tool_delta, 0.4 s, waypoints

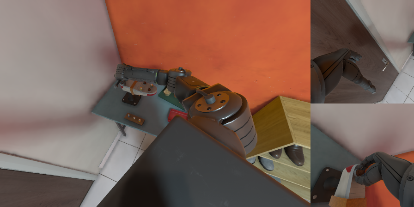R -218 564 583, 16 95 26, -74 -6 67, 23, tips 12 21 105, 20 57 105, 6 57 105, -8 34 56, -18 33 50. L -521 -30 -200, 0 100 0, 76 0 -65, 81, tips 13 10 103, 18 -89 104, 3 -89 105, -11 -90 102, -24 -88 86. Base. Head -50 54. Camera 1523, 0 81 58, 100 0 0

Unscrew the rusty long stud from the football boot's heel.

R501500501502469550499t500500500i500500500m500500500r500500500l501500500 L500500500 B500500500
